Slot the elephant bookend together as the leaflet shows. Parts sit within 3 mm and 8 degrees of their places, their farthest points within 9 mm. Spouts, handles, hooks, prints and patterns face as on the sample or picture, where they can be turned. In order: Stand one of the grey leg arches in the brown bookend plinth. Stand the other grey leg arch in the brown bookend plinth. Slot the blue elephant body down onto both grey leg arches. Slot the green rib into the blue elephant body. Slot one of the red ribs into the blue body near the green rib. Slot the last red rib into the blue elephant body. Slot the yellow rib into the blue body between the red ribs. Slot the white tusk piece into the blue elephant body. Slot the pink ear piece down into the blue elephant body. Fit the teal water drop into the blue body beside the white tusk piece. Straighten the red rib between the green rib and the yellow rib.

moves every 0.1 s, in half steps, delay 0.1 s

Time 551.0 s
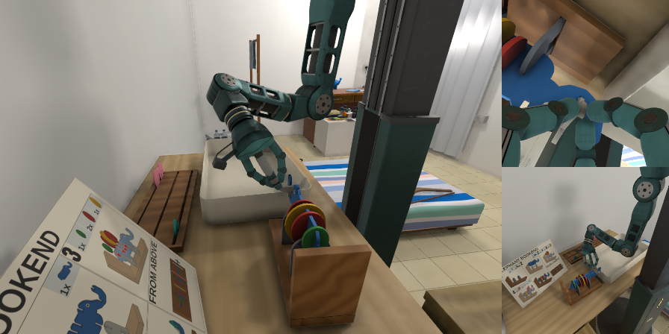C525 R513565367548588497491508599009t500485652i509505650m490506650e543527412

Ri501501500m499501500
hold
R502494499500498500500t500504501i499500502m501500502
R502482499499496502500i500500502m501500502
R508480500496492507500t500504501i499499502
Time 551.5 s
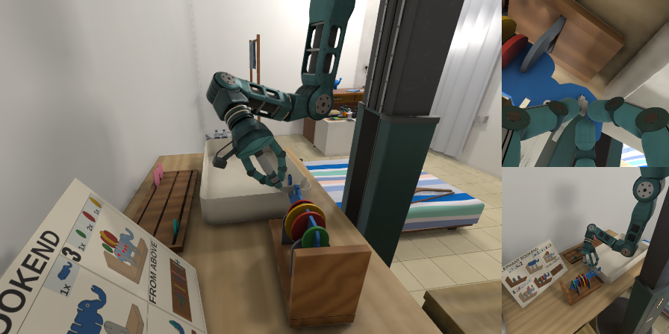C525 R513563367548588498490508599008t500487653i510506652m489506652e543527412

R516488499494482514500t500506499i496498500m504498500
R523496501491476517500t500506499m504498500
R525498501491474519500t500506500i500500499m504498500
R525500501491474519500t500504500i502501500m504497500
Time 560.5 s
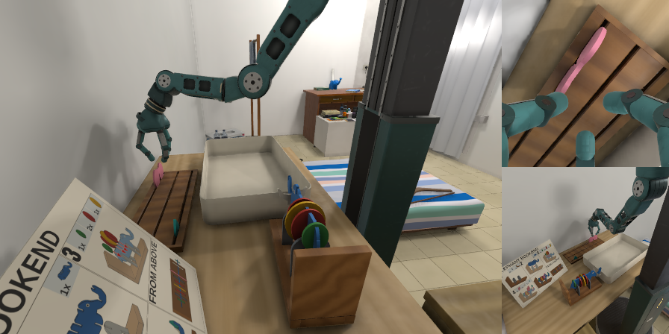C525 R417574431501600499599499514038t500473652i524514652m476514652e499511424

R490516503
hold
hold
hold
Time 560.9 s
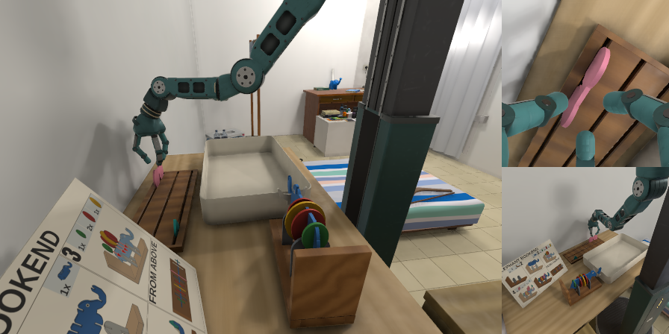C525 R416576431500600499599500512038t500473652i524514652m476514652e498510424

R500512500502500499500t500502500i499499500m502499500
R501524502t500504500i497498500m504498500
R501534502t500504500
R501538502t500504500i497498500m504498500
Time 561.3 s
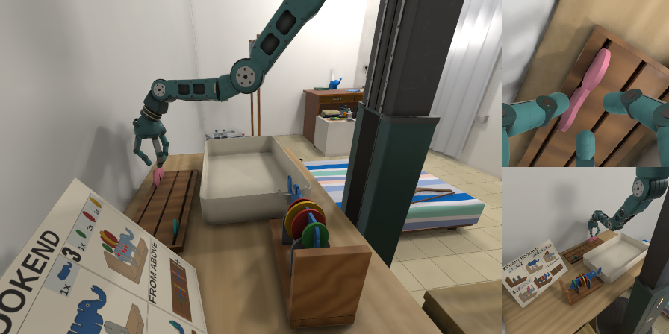C525 R416580432500600500599500512032t500476652i522513652m479512652e497509424

R502532499t500504500i497498500m504498500
R500522500t500504500i497498500m504498500
R500510500t500504500i497498500m504498500
Rt500504500i497498500m504498500
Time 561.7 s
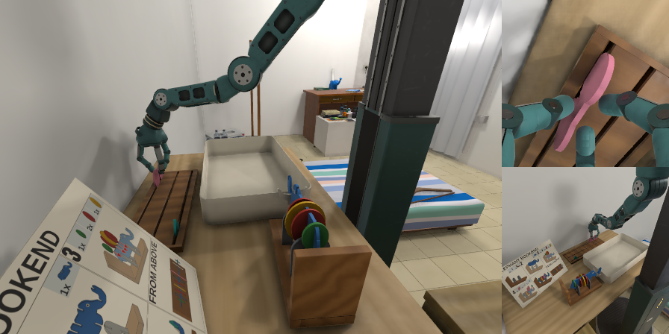C525 R416585432500600500599500512024t500480652i519511652m482510652e496508424

Rt500504500i497498500m504498500
R500500500t500504500i497498500m504498500
Rt500504500i496498500m504498500
Rt500504500m504498500
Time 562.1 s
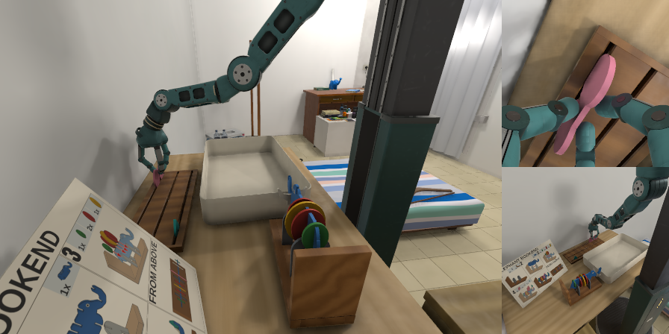C525 R416585432500600500599500512015t500485652i515509652m487508652e496508424

Rt500504500i496498500m504498500
Rt500499500i496498500m500500499
hold
Ri496497500m499500500
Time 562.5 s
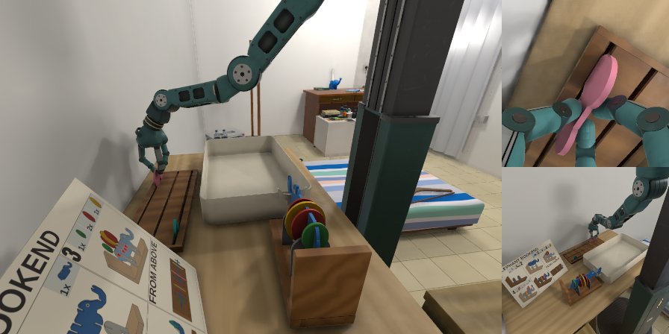C525 R416585432500600500599500512011t500486653i512507653m488507653e496508424

Ri496497500
Rt500501499i499500499m499500500
Rt500510495i490494493m511494493
R500494500t500519490i480489485m521488485
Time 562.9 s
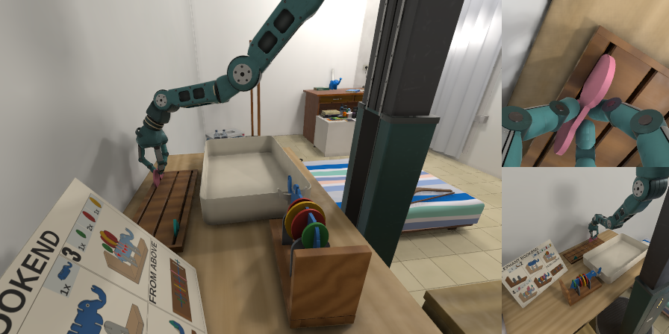C525 R416585432500600500599500512010t500485652i509505652m488507652e496508424

R500486500t500523486i474485479m526485480
R500476500i477486482m520488485
R502470499i479487483m521488484
R500478500i479487483
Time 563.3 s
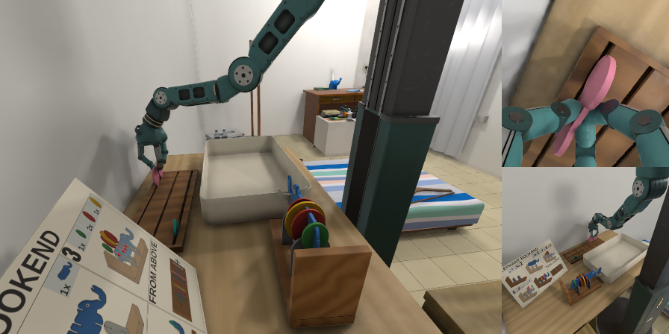C525 R416581432500600500599500512001t500487651i506503650m494503649e498509424

Rt500522487
hold
Ri479487483
R500496500i480487484
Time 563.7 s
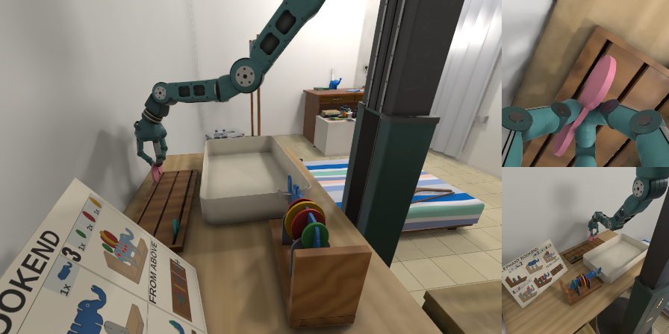C525 R416580432500600500599500512001t500487651i506503650m494503649e498509424

R500482500i480487484
R502466499i480486484
R502440499i480486484
R501418498i480486484
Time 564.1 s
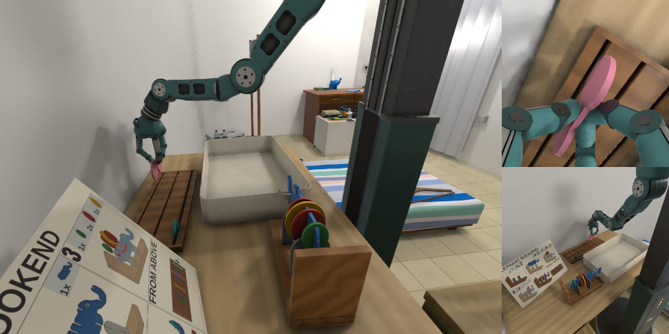C525 R416575432500600500599500512001t500487651i506503650m494503649e499510423

R506402494500496500500i480486484
R519402488500492500500i480486484
R545422469498482501500i481486484
R571448451498472501500i481486484
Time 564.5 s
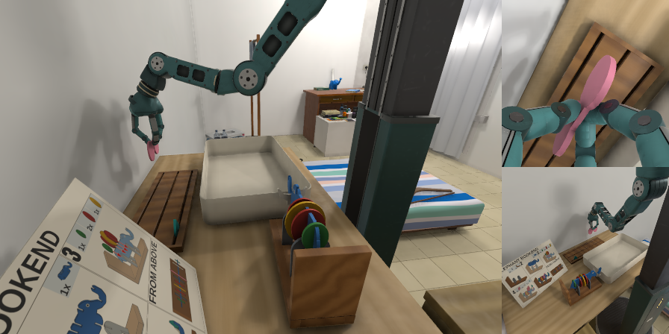C525 R419554430499600500599501516001t500487651i506503650m494503649e502513422

R586472440498466501500i481486484
R591488436498462501500i481486484
R593496434498462499500i481486484
R593498434496462499500t499523486i481485484
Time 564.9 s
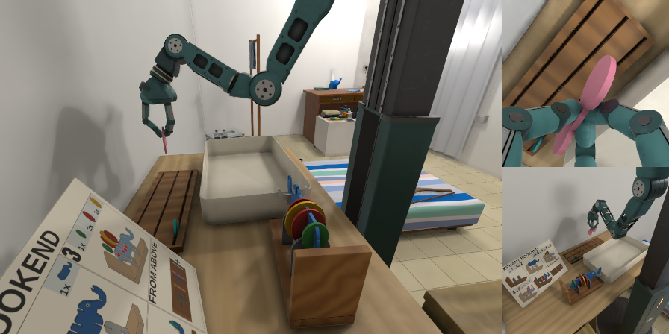C525 R437549417497600499592503540001t500487651i506503650m494503649e516521418

R593498436496462499500t499523486i481485484
R593498436496462501500t499523486i481485484
R593496434496462501500t499523486i482485484
R595496433496462499500t499523486i482485485
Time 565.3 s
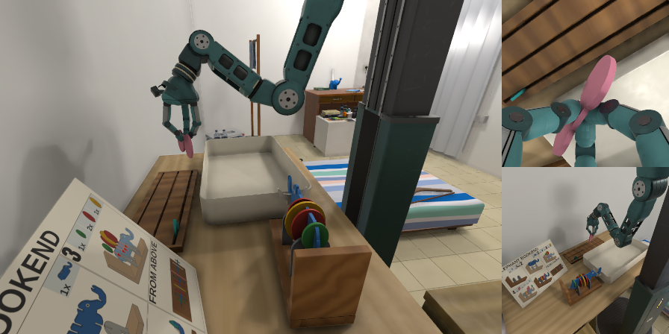C525 R457548404497600496578505563001t500487651i506503650m494503649e531525416

R593496434498462499500t499523486i482485485
R593496434498462501500t499523486i482485485
R591496436496462501500t499523486i482485485
R593496436496462499500t499523486i482485485
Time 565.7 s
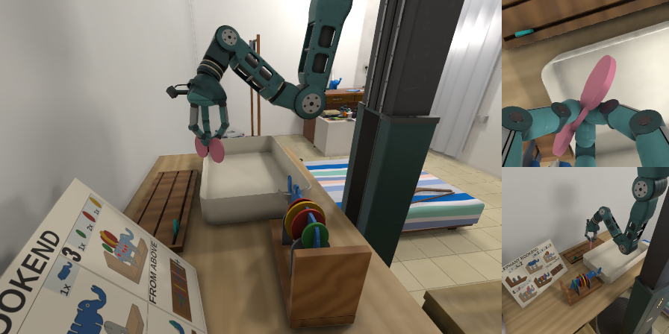C525 R477547390497600494557506582001t500487651i506503650m494503649e544527415

R593496436496462499500t499523486i482484485
R591496435496464501500t499523486i483484485
R591496435496464501500t499523486i483484485
R591496436496462499500t499523486i483484485
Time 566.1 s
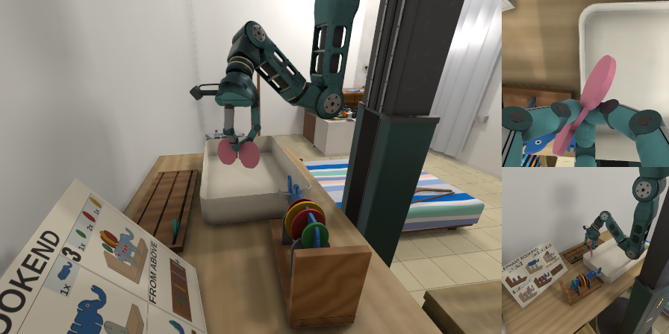C525 R499545374498600491530509595001t500487651i506503650m494503649e555527417

R591496436496462499500t499523486i483484485
R589498437496464499500t499523486i483484485
R582508441496468499500t499523486i483484485
R570520449496472501500t499523486i483484485
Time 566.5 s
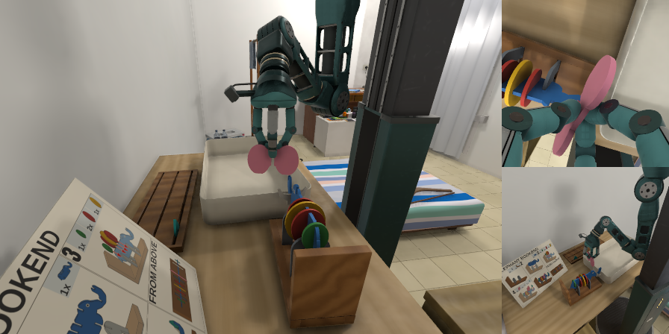C525 R517545361500599489504511599001t500487651i506503650m494503649e558527423

R544532468498482501500t499523486i483484486
R518534484498492499500t499523486i484483486
R505524494t499523486i484483486
Rt499523485i484483485
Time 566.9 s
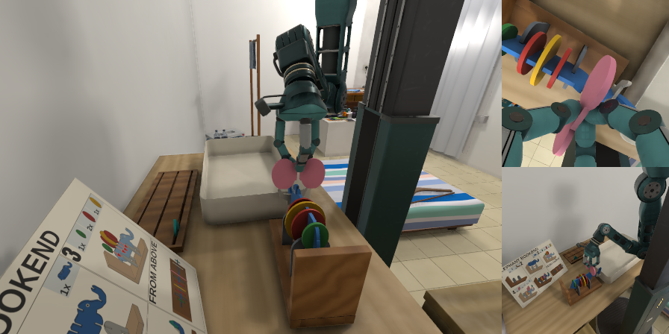C525 R524551357501599488496512599001t500487651i506503650m494503649e559526427

R500500500t499523485i484483485
Rt499523486i484483486
R500500500t498523486i484483486
R501502502502498499500t498523486i484483486
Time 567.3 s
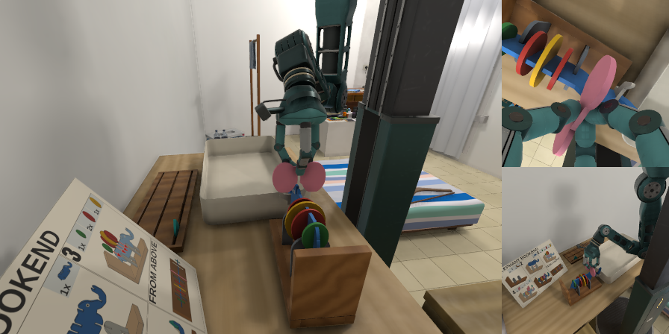C525 R524551357501599488495512599001t500487651i506503650m494503649e559526427

R499504502504498499500t498523486i484483486
R499504502504498499500t498523486i484483486
R499504502504498499500t498523486i485482486
R501506502t498523486i485482486
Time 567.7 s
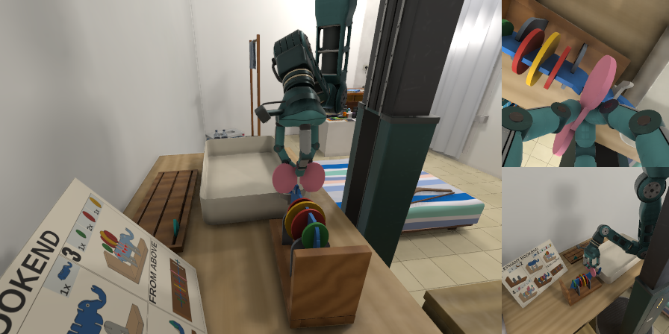C525 R524552357502600490494510599001t500487651i506503650m494503649e559527426

R500510500t498523486i485482486
R500514500t498523485i485482486
R500516500t498524485i485482486
R501520498t498524485i485482486
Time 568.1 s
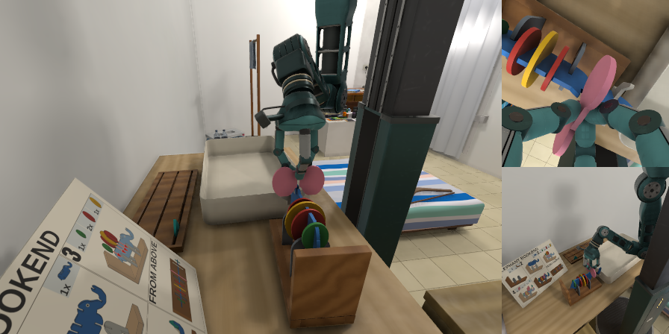C525 R524555357502600491494509599001t500487651i506503650m494503649e559526427

R501522498t498524485i485482486
R502528499t498524485i486482486
R501534498t500522487i477487481
R501532498
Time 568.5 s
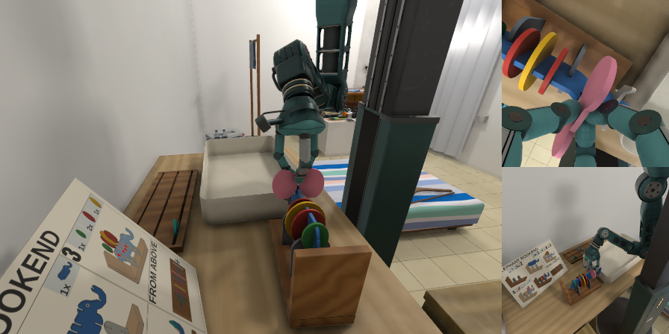C525 R524558357501599490494510599001t500487651i505503649m494503648e560526428

Ri478487482
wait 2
Rt500512494i488493492m511494493
Rt500501500i499500500m501500500
Rt500499500i501500500m499500500
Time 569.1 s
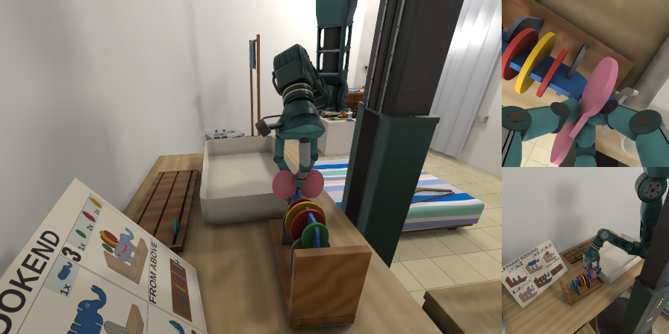C525 R524559357501599490494510599002t500486651i506503650m494503648e560526428

Rt500499500i501501500m499501500
R499506498502500499500t500499499i501501499m499501499
hold
Rm499501500
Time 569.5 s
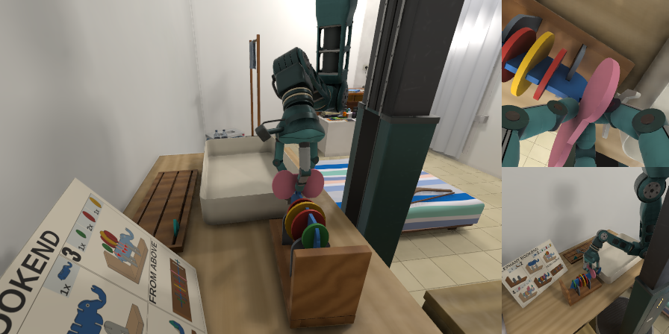C525 R524560357502600491494509599006t500484651i508505650m493504648e560526428

Rm499501501
R499496498
R499488498
R499486498
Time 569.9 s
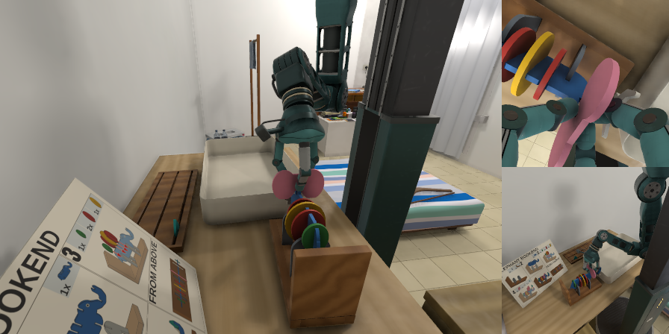C525 R524559357502600491494509599007t500484651i508505649m492505648e560526428

R500490500
R501486502
R501472502
R501466502
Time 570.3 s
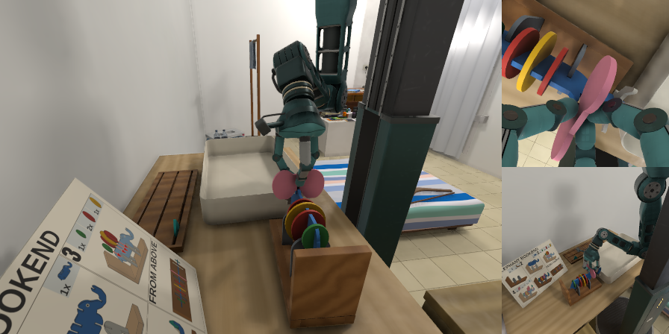C525 R524554357502600491494509599007t500484651i508505649m492505649e559526427

R500472500
R500482500
R500492500t500500501i504502502m497502502
Rt500499501i506503502m495503503
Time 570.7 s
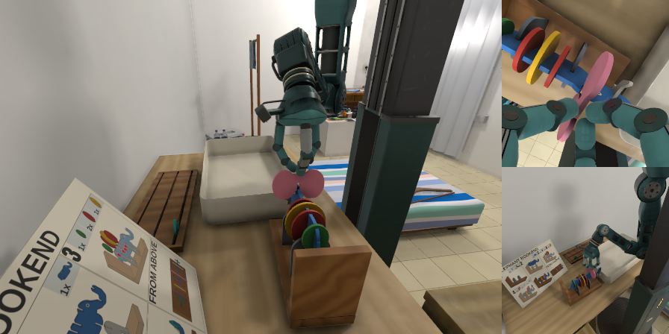C525 R524551357502600491494509599007t500484651i509505650m491505649e558527425

Ri506503502m495503503
Ri504503502m496502502
R499500498502500501500t500504500i498499501m502499501
R501498498507500502500
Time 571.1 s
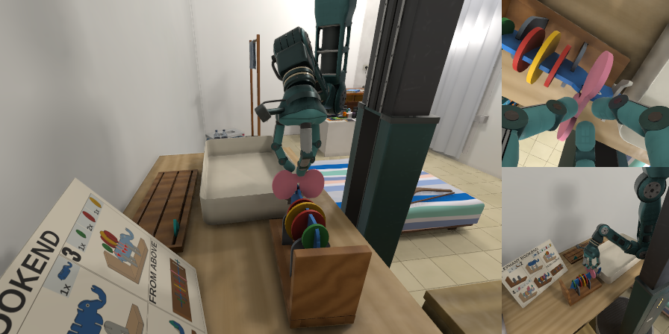C525 R524551357502600492494508599015t500484652i514508652m487508652e557527425

R501498496511502503500t500504500
R501498496513502502500t500504500i496498500m504498500
R499498498509502501500t500504500i496498500m504498500
R499498498504500501500t500504500i496498500m504498500
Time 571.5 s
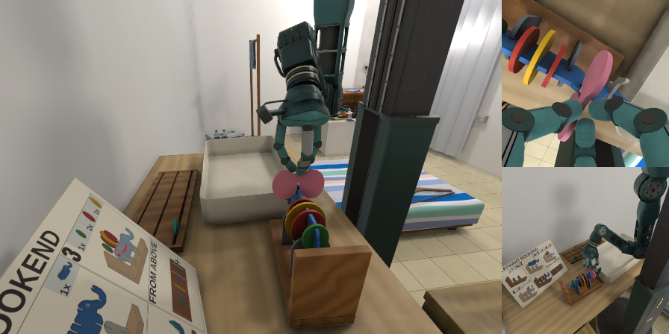C525 R524551356500600499495501600005t500489652i510506652m491505652e554527422

Rt500504500i496498500m504498500
Rt500504500i496498500m504498500
Rt500505500i496498500m504498500
Rt500504498i494497497m506497497
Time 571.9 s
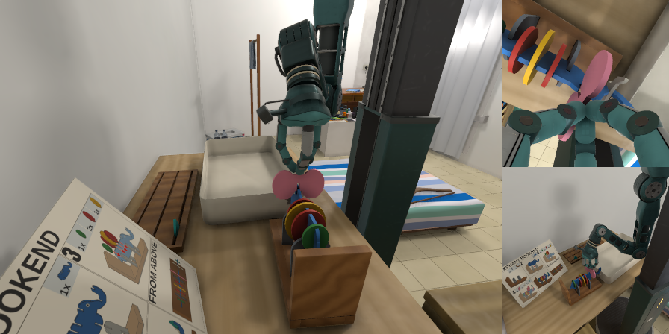C525 R524551356500600500495500600000t500492653i507504654m493504654e554527421

R500506500t500505497i493496496m507496496
R500514500t500505497i493496496m507496496
R500522500
R502530499
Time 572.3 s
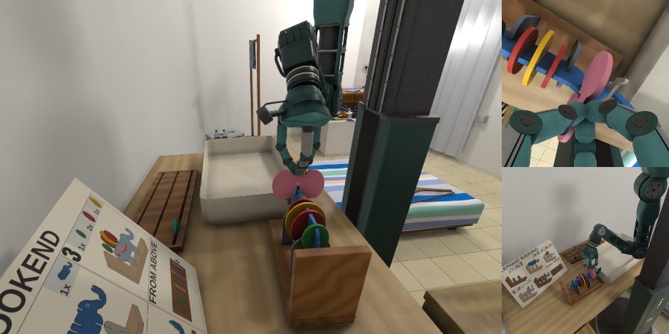C525 R524551356499600499495501600000t500492653i506504652m494504652e554527422

R502538499
R501544498t500505498
R501546496i495497498
R501546496m505497498
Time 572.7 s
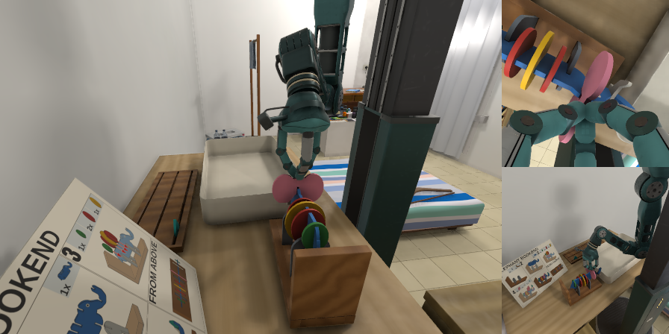C525 R524555356499600499495501600000t500492653i506504652m494504652e555527423

R501544498
Rm505497498
R499530496t500508496i491495496m509495496
R499520496i490494495m510494495
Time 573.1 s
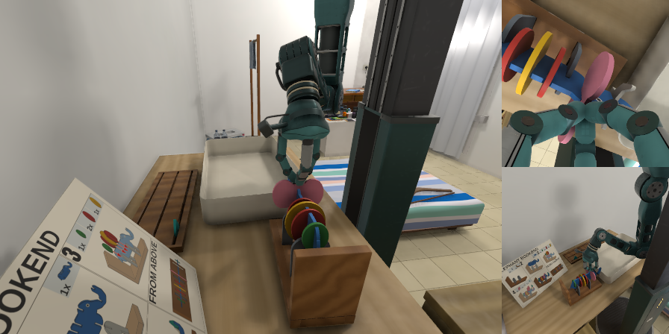C525 R524557356499600499495501600000t500493653i506504652m494503652e556527424

R499516498t500509495i489494494m511494494
Rt500510495i488493494m512493494
Rt500511495i487492493m513492493
Rt500512494i485491492m515491492
Rt500513493i484491491m516491491
R499514498t500514493i483490490m517490490
R499510498t500514492i482490489m518490489
R499504498t500512494i485492491m515491491
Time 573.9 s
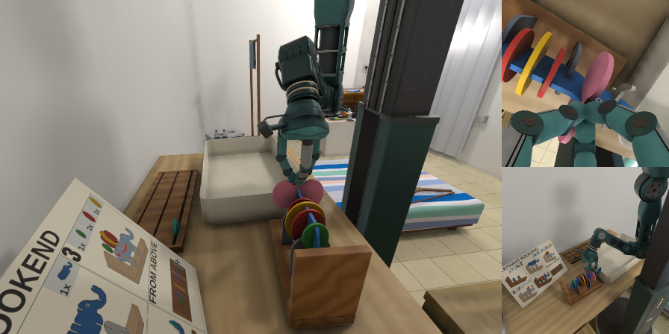C525 R524557356500600499495501600000t500493653i506503652m494503652e555527424

R499498498t500505497i494496496m506496496
R500500500t500504497i496497497m505497497
R502510501t500503498m505497497
R503520503m505497497
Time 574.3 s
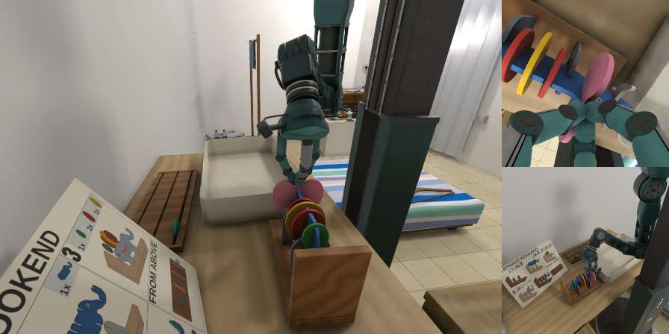C525 R524557356500600500495500600000t500492653i507504653m494504653e555527424

R503530503t500504498
R503538503i495497498
R502544501
R502542499
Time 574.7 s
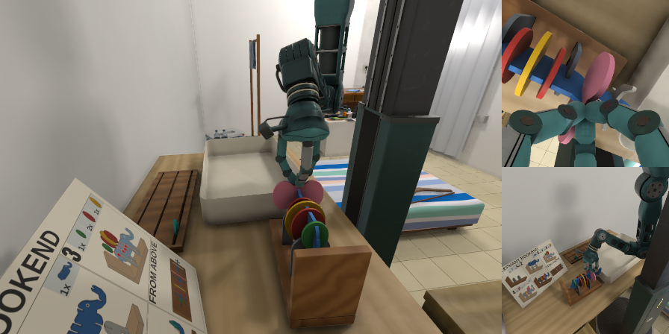C525 R524559356499600499495501600000t500492653i507504652m494504652e557527426

Rm504498499
R500526500i496498499
R499508496t500512494i486492492m514492492
R499500496t500520488i476486483m524486483
